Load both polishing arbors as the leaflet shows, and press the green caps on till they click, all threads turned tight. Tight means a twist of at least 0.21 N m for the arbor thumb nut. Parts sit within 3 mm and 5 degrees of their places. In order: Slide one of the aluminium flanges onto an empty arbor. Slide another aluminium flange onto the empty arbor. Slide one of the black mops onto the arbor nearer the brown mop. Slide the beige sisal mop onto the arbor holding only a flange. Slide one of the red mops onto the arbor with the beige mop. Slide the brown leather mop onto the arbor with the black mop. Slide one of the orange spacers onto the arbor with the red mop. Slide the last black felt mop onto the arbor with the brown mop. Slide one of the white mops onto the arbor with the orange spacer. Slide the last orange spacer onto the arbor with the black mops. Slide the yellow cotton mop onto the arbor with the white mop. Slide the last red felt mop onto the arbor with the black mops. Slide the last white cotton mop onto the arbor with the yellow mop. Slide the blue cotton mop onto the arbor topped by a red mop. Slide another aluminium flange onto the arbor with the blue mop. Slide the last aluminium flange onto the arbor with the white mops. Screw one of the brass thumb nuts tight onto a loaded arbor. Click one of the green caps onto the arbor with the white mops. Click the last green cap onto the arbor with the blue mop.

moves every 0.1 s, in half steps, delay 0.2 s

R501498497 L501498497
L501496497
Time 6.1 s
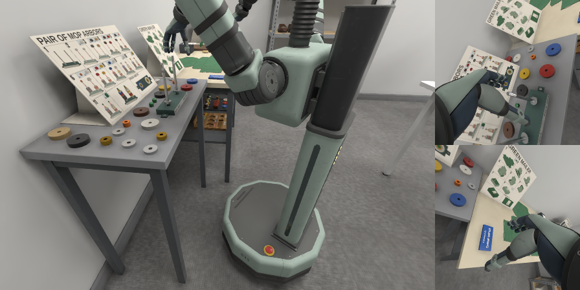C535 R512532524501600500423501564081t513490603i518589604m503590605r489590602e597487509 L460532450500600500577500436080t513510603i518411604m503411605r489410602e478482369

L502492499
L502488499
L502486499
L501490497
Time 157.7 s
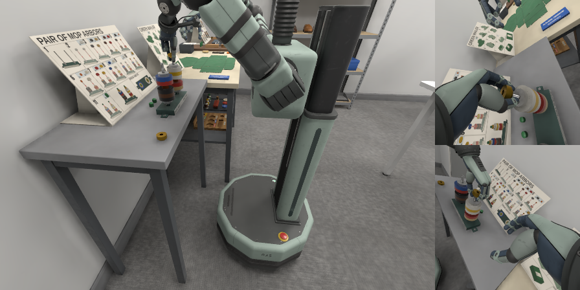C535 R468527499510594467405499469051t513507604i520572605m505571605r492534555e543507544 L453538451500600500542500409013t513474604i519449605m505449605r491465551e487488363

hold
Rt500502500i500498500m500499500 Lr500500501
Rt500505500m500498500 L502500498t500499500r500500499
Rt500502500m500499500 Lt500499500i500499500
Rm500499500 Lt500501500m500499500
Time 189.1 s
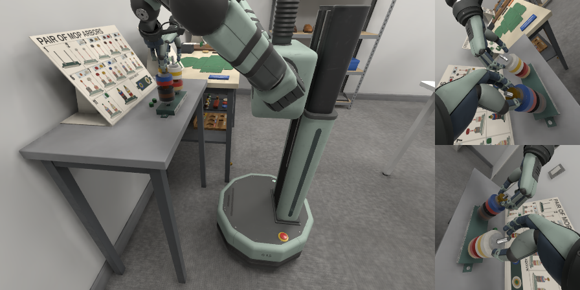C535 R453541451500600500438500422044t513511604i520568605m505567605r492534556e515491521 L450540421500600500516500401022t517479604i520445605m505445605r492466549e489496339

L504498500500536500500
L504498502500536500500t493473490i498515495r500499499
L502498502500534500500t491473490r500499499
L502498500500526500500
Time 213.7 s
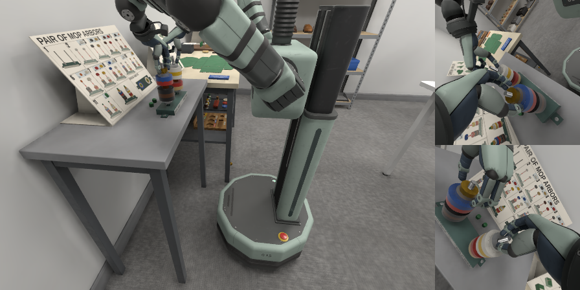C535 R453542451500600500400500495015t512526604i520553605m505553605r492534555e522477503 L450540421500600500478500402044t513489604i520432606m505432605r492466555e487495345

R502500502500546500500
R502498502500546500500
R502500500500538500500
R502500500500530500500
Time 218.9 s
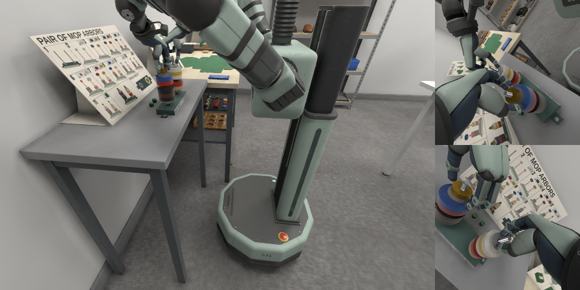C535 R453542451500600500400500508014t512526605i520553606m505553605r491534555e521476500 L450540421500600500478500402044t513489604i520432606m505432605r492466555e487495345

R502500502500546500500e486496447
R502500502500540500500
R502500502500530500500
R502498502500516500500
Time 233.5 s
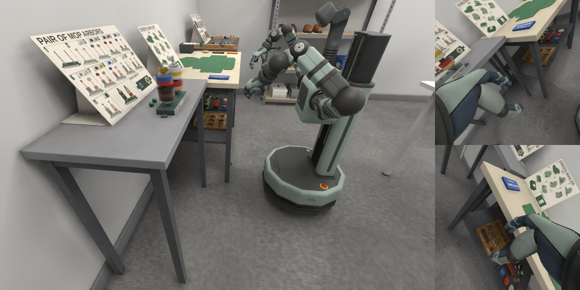C535 R562580582499600501403499477058t512504605i520574606m505574605r492534556e633553623 L539579453518594529585500447044t513489604i520432606m505432605r492466555e599559392

R502538500e500540500 L502538500e498540502
R502540500e500540500 L500538500e498540502
R502540500e500542500 L502538500e498540502
R502542500e500542500 L502542502e500542500
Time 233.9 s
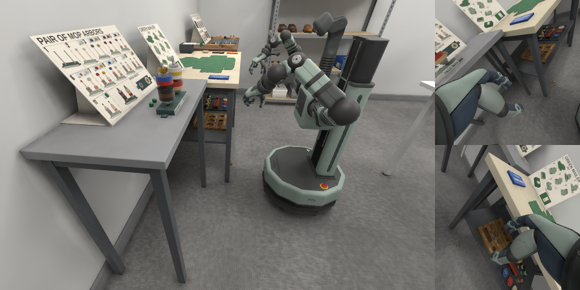C535 R562588582499600501403499477058t512504605i520574606m505574605r492534556e633562623 L539587452518594529585500447044t513489604i520432606m505432605r492466555e599568392

R502542500e500542500 L502542502e500542500
R502540500e498542500 L502540500e500542500
R502538500e498540500 L502538500e498540500
R502540500e500540500 L500540500e500540500
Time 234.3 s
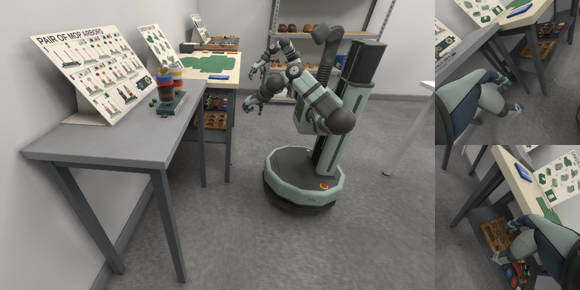C535 R562597582499600501403499477058t512504605i520574606m505574605r492534556e633571623 L539597453518594529585500447044t513489604i520432606m505432605r492466555e599577392

R502540500e500540500 L500540500e500540500
R500538502e500540500 L502538500e500540500
R500538502e500540500 L502538500e500540500
R502540500e500542500 L502540500e500542500
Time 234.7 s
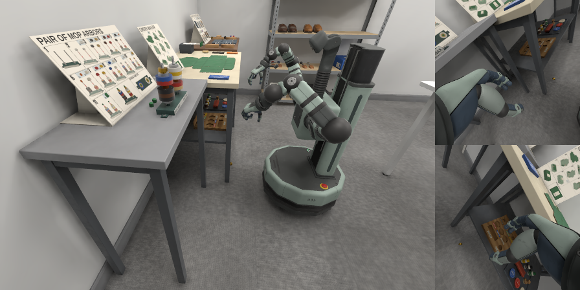C535 R562606582499600501403499477058t512504605i520574606m505574605r492534556e633580623 L539605453518594529585500447044t513489604i520432606m505432605r492466555e599585392

R502542500e498542500 L502542500e500542500
R502538500e498540500 L502538500e498540500
R502538500e500540500 L500538500e498540500
R502540500e500540498 L500538500e500540502
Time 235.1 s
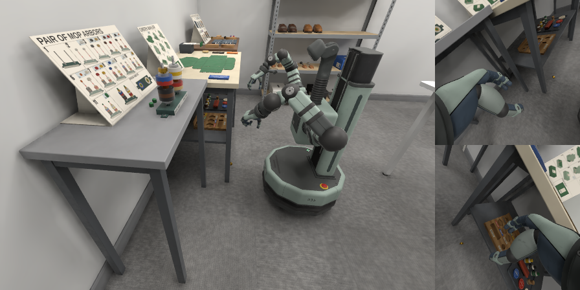C535 R562615582499600501403499477058t513504605i520574606m505574605r492534556e633588623 L539614453518594529585500447044t513489604i520432606m505432605r492466555e599594392

R500538500e500540498 L502536500e500538502
R500530500e500536496 L502530500e498536504
R502524500e500528496 L502524500e498528504
R502516500e500520498 L502518500e500520502
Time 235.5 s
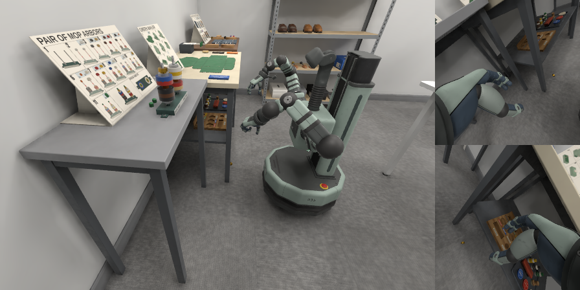C535 R562623582499600501403499477058t512504605i520574606m505574605r492534556e633597623 L539622453518594529585500447044t513489604i520432606m505432605r492466555e599602392

R502510500 L502510500
hold
L500502500
hold
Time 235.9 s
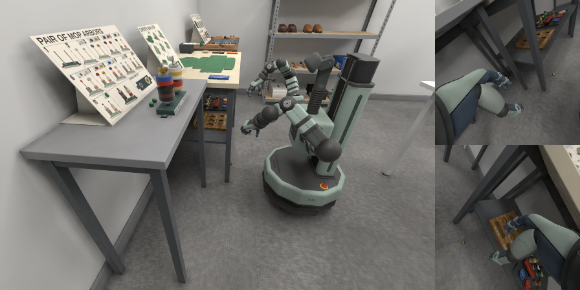C535 R562626582499600501403499477058t512504605i520574606m505574605r492534556e633601622 L539625452518594529585500447044t513489604i520432606m505432605r492466555e599607393

hold
hold
R497518508t500498500i500503500m500502500
R492538515500502500500
R487560522500506500500m500502500
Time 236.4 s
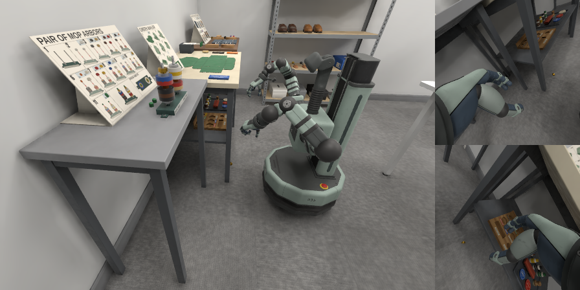C535 R562626582499600501403499477058t512504605i520574606m505574605r492534556e633601622 L539625452518594529585500447044t513489604i520432606m505432605r492466555e599607392

R483574526500508500500
R482590530500510500500
R482602530500514500500
R481606524500516502500
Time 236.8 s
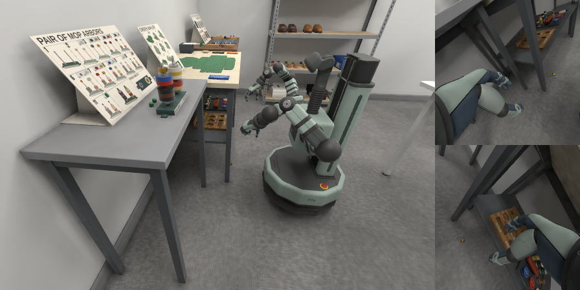C535 R559638586499600501402500480062t512502605i520577606m505576605r492534556e633608626 L539625452518594529585500447044t513489604i520432606m505432605r492466555e599607392

R482608520500518502500
R484608516498518500500
R483610512498518500500
R483610508500520500500
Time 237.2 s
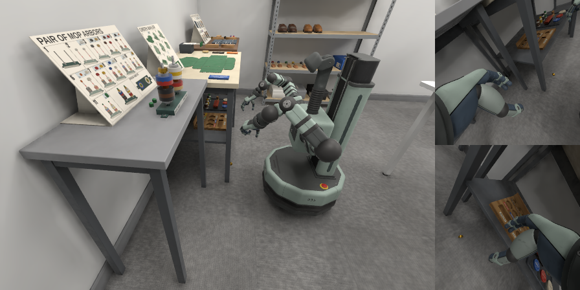C535 R555660591499600501400499492062t512502605i520577606m505576605r492534556e632620631 L539625453518594529585500447044t513489604i520432606m505432605r492466555e599607392

R484608504500520500500
R484608498500520502500e461512497 L502500500
R481608494500520502500e449508494
R481608490500520500500e434504488
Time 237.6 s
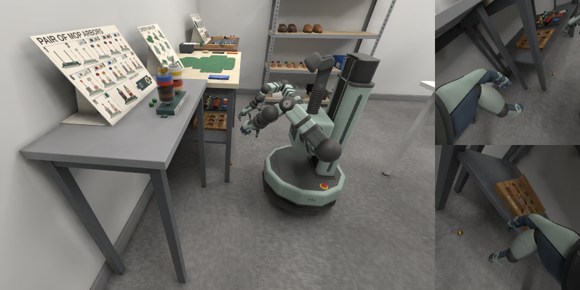C535 R551684593500600500400500506062t512502605i520577606m505576605r492534556e628625632 L539625452518594529585500447044t513489604i520432606m505432605r492466555e599607392

R480608486500520500500
R478608481500520502500
R475606479500518502500
R473604477498518500500
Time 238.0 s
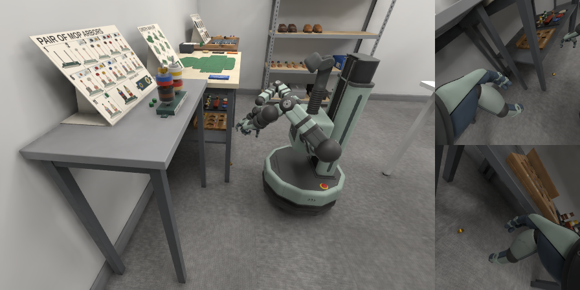C535 R548708591501600500402501521062t512502605i520577606m505576605r492534556e614626629 L539626453518594529585500447044t513489604i520432606m505432605r492466555e599607392

R471604473498516500500
R468602470500514502500e415566448
R466602468500514502500
R460598471498512500500
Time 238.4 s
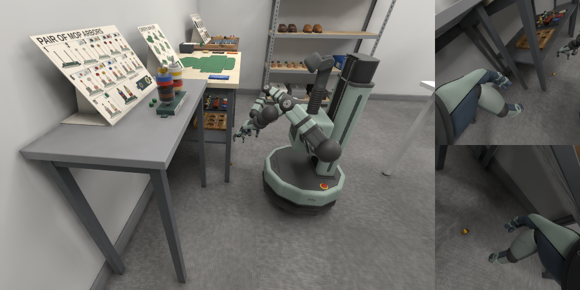C535 R542731587501600500406501534062t512502605i520577606m505576605r492534556e593633620 L539626453518594529585500447044t513489604i520432606m505432605r492466555e599607392

R454594473
R457580481500502502500
R464562488
R475540493
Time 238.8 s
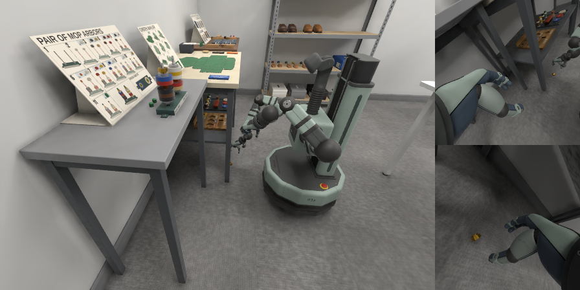C535 R534753580501600500409501541062t512502605i520577606m505576605r492534556e579648607 L539626452518594529585500447044t513489604i520432606m505432605r492466555e599607393

R486522498
R494508501
R498502500
hold
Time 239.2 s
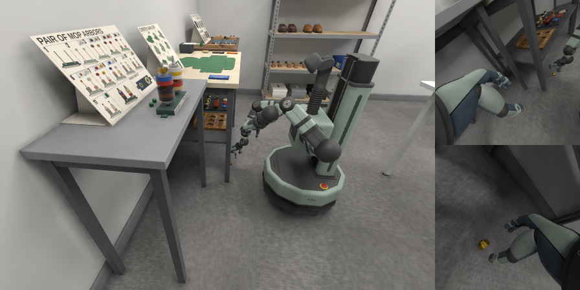C535 R528763578500600500409500542062t512502605i520577606m505576605r492534556e575656600 L539626452518594529585500447044t513489604i520432606m505432605r492466555e599607393

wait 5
R498498500
hold
R498498500
hold
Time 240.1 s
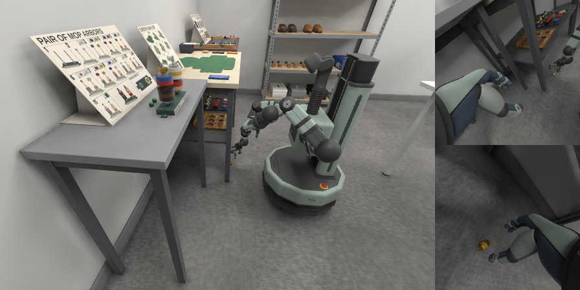C535 R528763579500600500409500541062t512502605i520577606m505576605r492534556e575656600 L539626452518594529585500447044t513489604i520432606m505432605r492466555e599607393

hold
hold
R498502500500492500500
R494506499500480500500
R492508499500472500500
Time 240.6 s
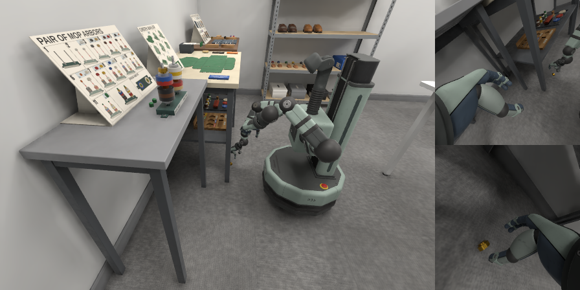C535 R527763578500600500409500541062t512502605i520577606m505576605r492534556e575656600 L539626452518594529585500447044t513489604i520432606m505432605r492466555e599607393

R492508499500468500500
R494510499500466500500
R494510499500466500500
R492510499500468500500
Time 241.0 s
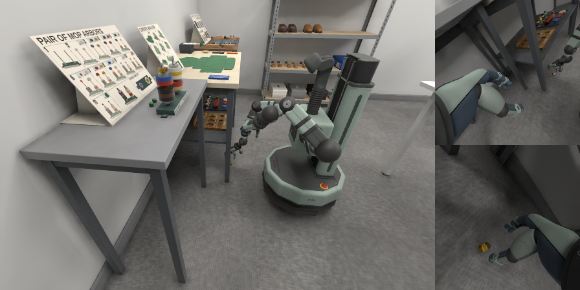C535 R526765578500600500402500521062t512502605i520577606m505576605r492534556e575655600 L539626452518594529585500447044t513489604i520432606m505432605r492466555e599607393

R492508499500468502500e504510502
R494510499500466500500
R494510501500468500500
R492510497498468500500
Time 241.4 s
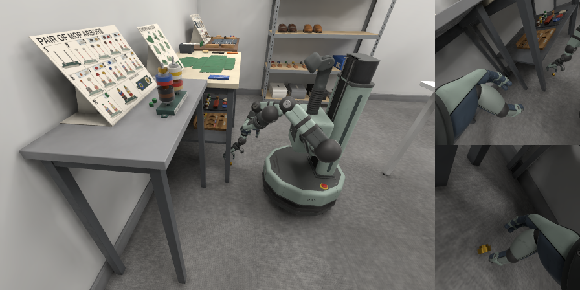C535 R524767578500600500400500497062t512502605i520577606m505576605r492534556e574656599 L539625452518594529585500447044t513489604i520432606m505432605r492466555e599607392

R492510499500468500500
R492508499500468500500
R494508499500472500500
R496506500500478500500
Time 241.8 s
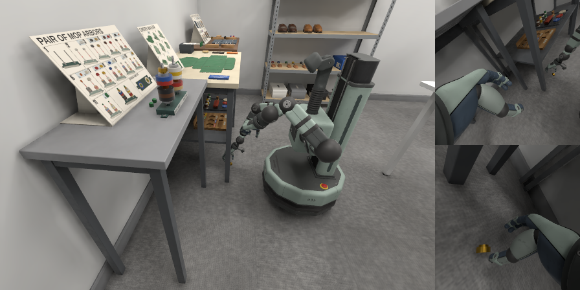C535 R522770578500600500404500473062t512502605i520577606m505576605r492534556e574658598 L539626452518594529585500447044t513489604i520432606m505432605r492466555e599607392

R496504498500482500500
hold
hold
hold
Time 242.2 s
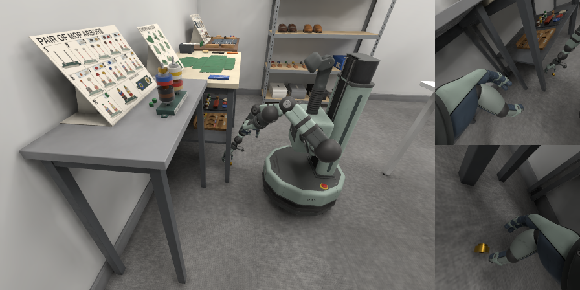C535 R521771577501600500409501458062t512502605i520577606m505576605r492534556e574661596 L539626452518594529585500447044t513489604i520432606m505432605r492466555e599607392

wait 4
R500518500
R498536498
R500536496
R500526496
